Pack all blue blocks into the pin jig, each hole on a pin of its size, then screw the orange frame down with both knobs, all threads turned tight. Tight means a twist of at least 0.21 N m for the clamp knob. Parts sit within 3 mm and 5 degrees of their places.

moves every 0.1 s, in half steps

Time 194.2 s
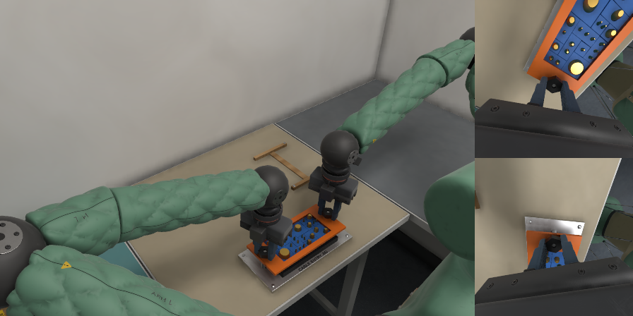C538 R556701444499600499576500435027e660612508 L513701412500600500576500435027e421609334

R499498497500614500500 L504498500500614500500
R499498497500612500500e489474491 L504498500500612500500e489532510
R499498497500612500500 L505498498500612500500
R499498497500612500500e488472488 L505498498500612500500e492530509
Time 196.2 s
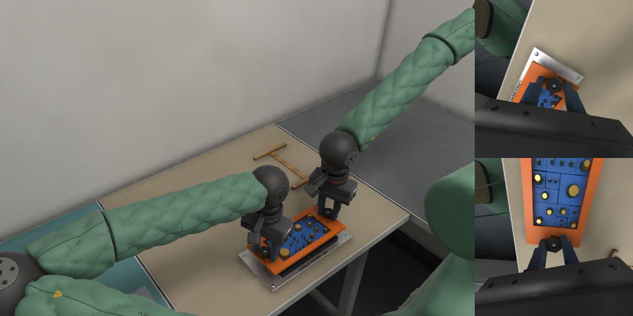C538 R556701444501600501418500557037e654585494 L513701412500600500418500558040e415629337

hold
R501498498500496500500 L501498498500494500500
R502498501500466500500 L501498498500466500500e502494501
R502498501500432500500 L503498499500434500500
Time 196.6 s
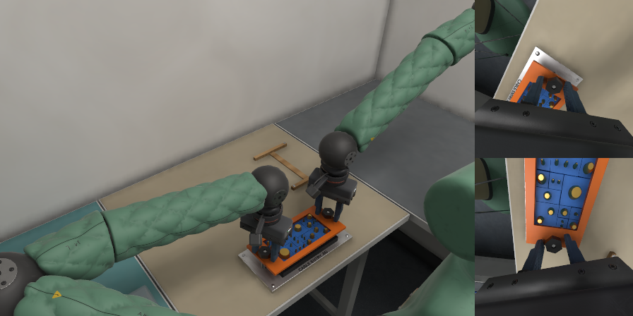C538 R556701444501600500412500548040e654586495 L513701412500600500412500548040e415628336

R503498499500410500500e503536523 L504498500500410500500e504486500
R501498498499396502500 L503498499500396500500
R501496498499390502500e507542525 L501496498500390500500e505482498
R501498498500390500500 L501496498500390500500
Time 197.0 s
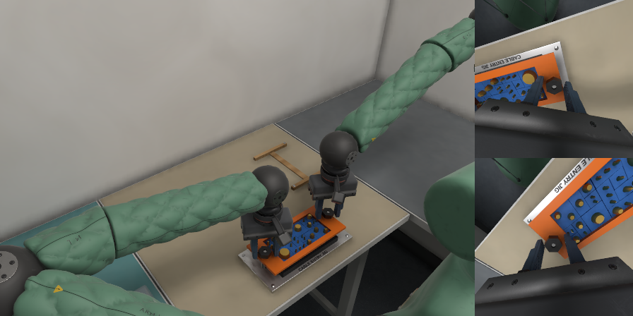C538 R556701444500600500403500476040e656594499 L513701412500600499403500476040e416624336

R501498498502388501500e501540522 L501496498500388500500e506478501
R501500498500390500500 L501498498500390500500
R501498498500386500500e505540519 L502498501500386500500e508480501
R501498498499388502500 L503498499500388500500
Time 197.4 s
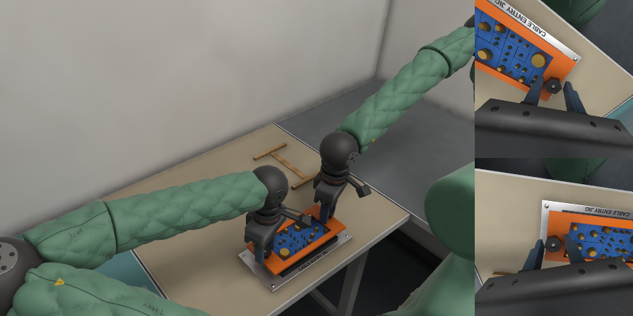C538 R556701444500600500454500411040e658602503 L513701412501600500454500411040e418619335

R503496499500390500500e504536517 L501496498500388500500e508478501
R501496498500390500500e500530515 L501498498500390500500
R499498497500388500500 L501498498500388500500
R501500498500388500500e500536515 L501498498500388500500e509478504
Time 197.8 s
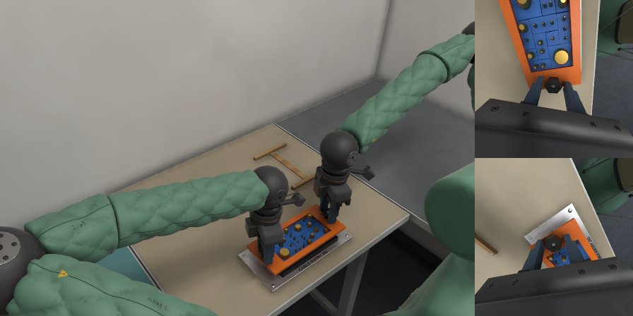C538 R556701444500600500535500406040e659609507 L513701412501600500535500406040e419613334

R501498498500388500500 L503498499500388500500
R503498499500386500500e499530513 L503496499500388500500e513474506
R501498498500390500500 L501498498500390500500
R501496498500388500500e500530511 L501496498500388500500e514474504
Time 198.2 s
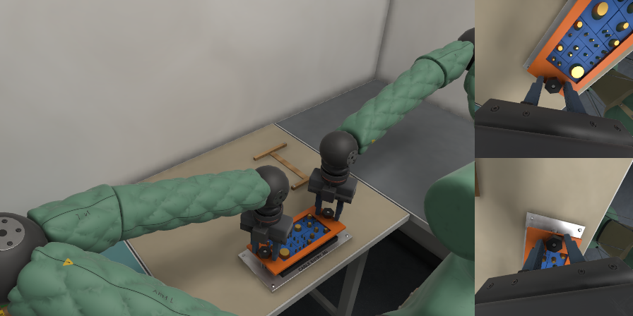C538 R556701444500600500594500465040e659614509 L513701412500600500594500465040e422607334

R501498498500392500500 L501498498500392500500
R501498498500402500500e498524510 L501496498500402500500e514476504
R501498498500422500500 L501498498500420500500
R501498498500456500500 L501498498500456500500
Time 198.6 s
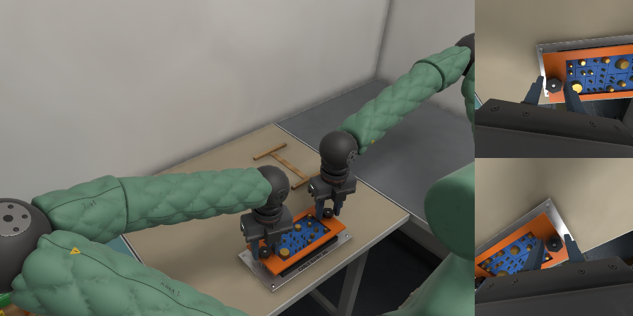C538 R556701444500600499595500531040e659619511 L513701412500600500595500531040e425600334

L501498498500486500500
R501498498500498500500
hold
hold
R501496498500500500460 L501496498500500500460
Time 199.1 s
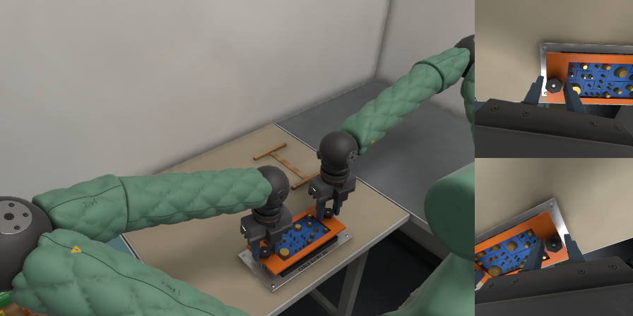C538 R556701444500600499590500543040e659620511 L513701412500600500590500543040e426600334

hold
hold
hold
R499498497500510500500 L503498499500512500500
